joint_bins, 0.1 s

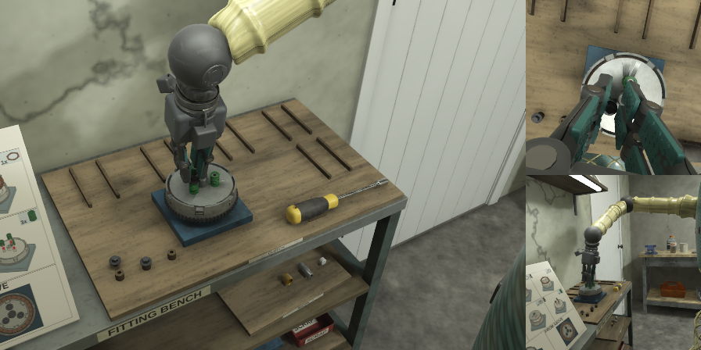R joints 103 25 61 107 82 66 -82, 725 -6 132, 21 -5 -98, -24 -97 0, 16. Torso joints 741. Base. Camera 105 406 747, 56 -52 -65, -64 -77 6

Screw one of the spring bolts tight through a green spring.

137 125 116 129 135 110 94 36 129 128 128 128
